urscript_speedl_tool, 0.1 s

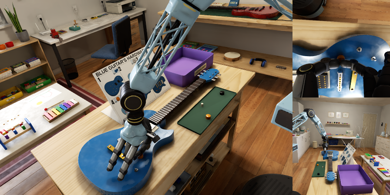R -102 638 519, -5 100 -4, -68 -7 -73, 0, tips 0 -15 153, 30 124 157, 0 7 156, -30 124 157. Camera 698, -7 57 82, 99 12 0

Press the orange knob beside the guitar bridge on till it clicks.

speedl(in_tool([-0.002, 0.001, -0.092, 0.00, 0.00, 0.00]), a=5)
rq_move(255)
set_thumb([0.000, -0.021, 0.016])
set_index([0.000, 0.000, 0.000])
set_middle([0.000, 0.031, 0.024])
set_ring([0.000, 0.000, 0.000])
